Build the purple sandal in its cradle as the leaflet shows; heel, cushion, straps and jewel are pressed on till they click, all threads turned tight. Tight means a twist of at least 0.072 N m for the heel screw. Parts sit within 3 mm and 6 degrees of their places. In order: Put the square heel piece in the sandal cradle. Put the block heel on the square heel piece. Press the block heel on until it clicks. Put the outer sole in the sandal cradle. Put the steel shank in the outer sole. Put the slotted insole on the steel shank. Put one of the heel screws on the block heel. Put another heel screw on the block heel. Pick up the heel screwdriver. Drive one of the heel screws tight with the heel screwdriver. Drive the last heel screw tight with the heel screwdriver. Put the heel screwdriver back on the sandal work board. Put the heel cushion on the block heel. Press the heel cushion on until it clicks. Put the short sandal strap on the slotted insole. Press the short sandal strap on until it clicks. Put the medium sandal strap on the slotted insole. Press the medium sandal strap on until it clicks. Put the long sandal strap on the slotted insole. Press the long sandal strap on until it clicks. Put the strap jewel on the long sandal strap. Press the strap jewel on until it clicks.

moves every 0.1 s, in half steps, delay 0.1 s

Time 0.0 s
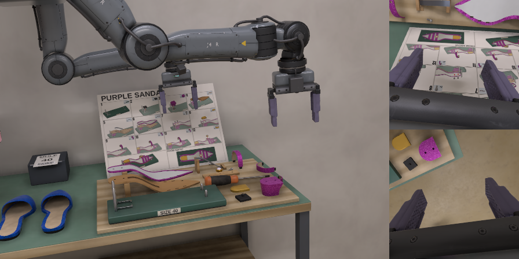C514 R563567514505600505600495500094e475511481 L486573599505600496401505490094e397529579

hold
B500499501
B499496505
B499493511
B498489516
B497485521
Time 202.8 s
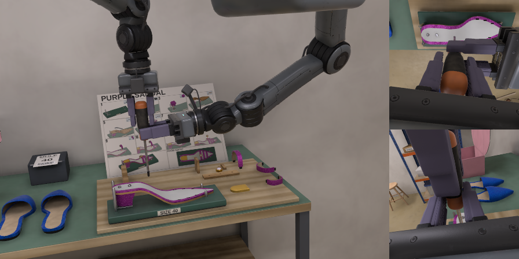C514 R464567513403507478478501597028e595528553 L466562514500600501600500505043e429461459

hold
hold
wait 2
L500484500
L500454500
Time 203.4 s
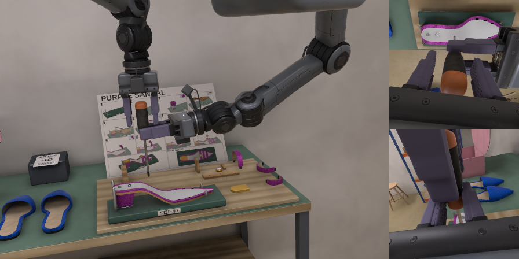C514 R464567513403507478478501597028e595528553 L466561514500600501600500505056e429461459

L492430498e496436490
L481420496e497420483
L456436490e490440469
R500500500 L427468482
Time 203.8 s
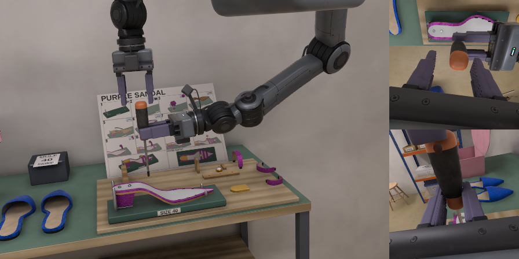C514 R464567513403507478478501597028e595528553 L463546514500600501600500505056e428449457

R515500505 L410490477
R542500511 L405498477
R565508520502500489500 L404498480
R569520530508500471500 L403498478
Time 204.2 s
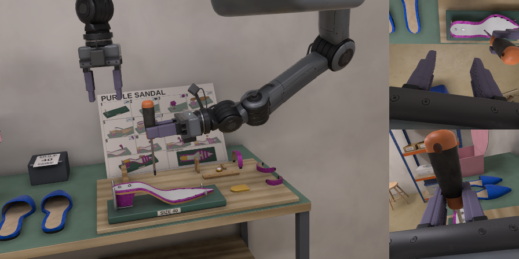C514 R470567515403509478478501597028e599526554 L443544509500600501600500505056e423445445

R562530539511500458500 L414496481
R559542545513500449500 L431498485
R562554546512500445500 L456498490
R565558546513500442500 L483498496
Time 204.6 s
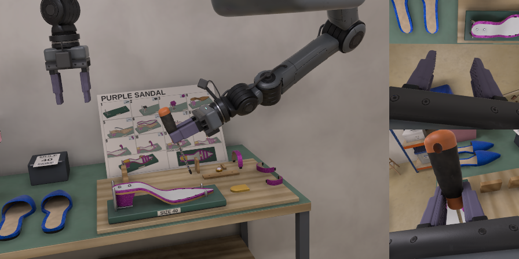C514 R484575524412542480478500598028e609515563 L426543505500600501600500505056e420445437

R566560548513500442500 L497500499
R566562548513500442500
R568562547513498442500
R569564549512498440500
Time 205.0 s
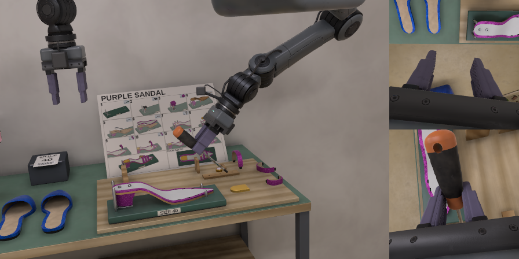C514 R499589534438578486478500598028e609507570 L425543505500600501600500505056e420445437

R569568549512500440500
R569568546515500441500
R566568544514500444500
R558566539511500450500
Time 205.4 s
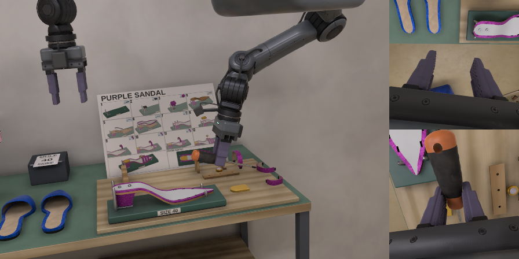C514 R515604545478597495478500597028e598507573 L425543505500600501600500505056e420445437

R542558528508500464500
R522550512504500481500
R508540502500500493500
R502532499
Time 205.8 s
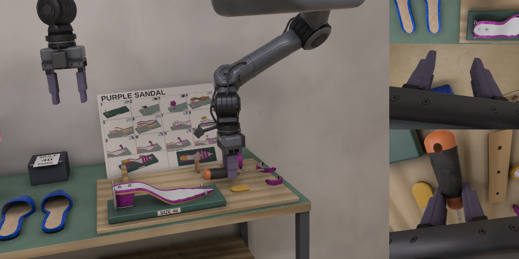C514 R523616551500600500478500598028e587512571 L425543505500600501600500505056e420445437

R500522500500500500500
R500510500
hold
hold
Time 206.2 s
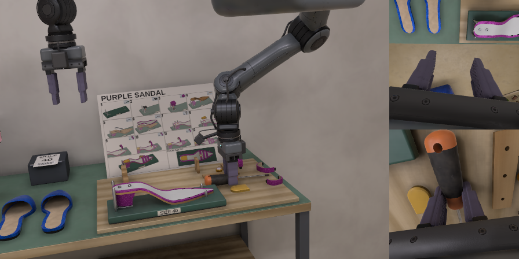C514 R523620551500600500478500598028e586514569 L425543505500600501600500505056e420445437

R500500500500500500518
hold
hold
hold
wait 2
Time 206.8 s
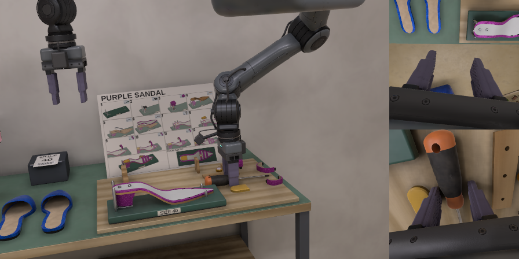C514 R523620551500600500478500598046e586514569 L425543505500600501600500505056e420445437

hold
hold
R499468498
R502440496498500504524
R510448489494500520500
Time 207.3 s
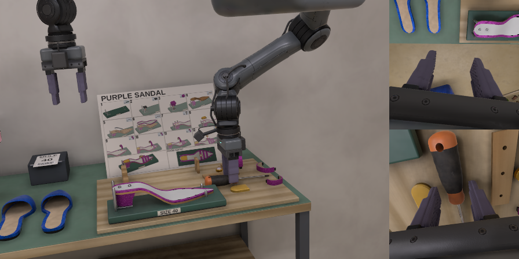C514 R523615550500600500478500598046e586513570 L425543505500600501600500505056e420445437

R520472475490500537500
R528488466487498551500
R527494464487498558500
R529496467487498558500
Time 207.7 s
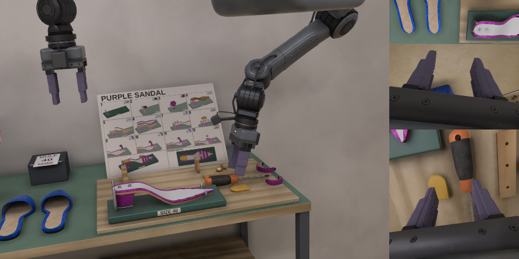C514 R527609544470595492477501597061e606505572 L425543505500600501600500505056e420445437

R527494471488498552500
R519494481492500540500
R513496487496500527500
R506500494498500515500
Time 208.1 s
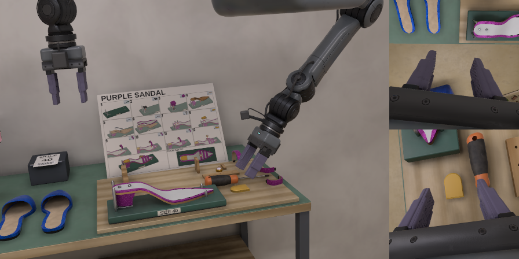C514 R532608539441579485476500597070e623499568 L425543505500600501600500505056e420445437

hold
hold
R500500500
R502500499500500500478
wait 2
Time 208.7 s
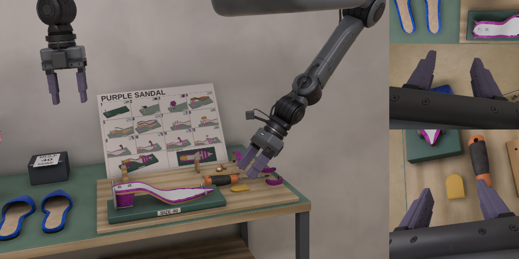C514 R532608538437576485476500597070e624499567 L425543505500600501600500505056e420445437

hold
hold
hold
R498502501
